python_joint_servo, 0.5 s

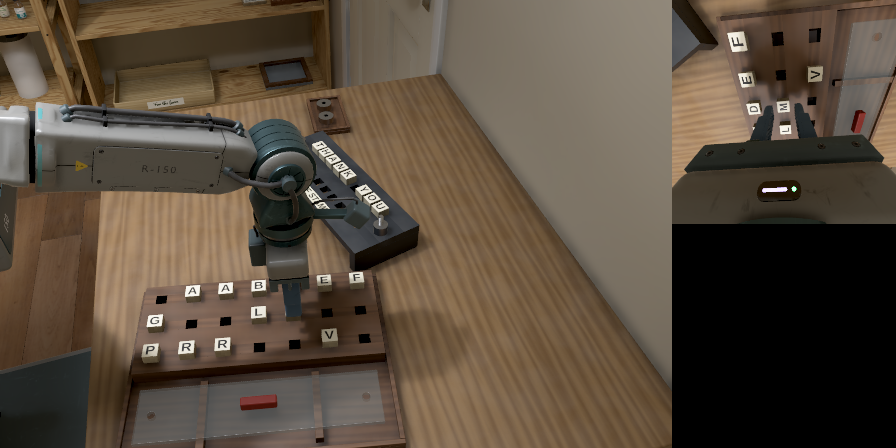R joints -109 -69 -114 81 -65 72 14, 546 -360 69, 0 0 -100, -22 -98 0, 30. Torso joints 558. Camera 448 -896 697, 21 70 -68, 95 -31 -2
arm.servo_j([-1.897, -1.210, -1.986, 1.411, -1.127, 1.248, 0.238])
arm.gripper.move(0.030)
torso.move(0.558)

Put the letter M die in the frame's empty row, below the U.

arm.servo_j([-1.900, -1.231, -2.003, 1.418, -1.144, 1.224, 0.247])
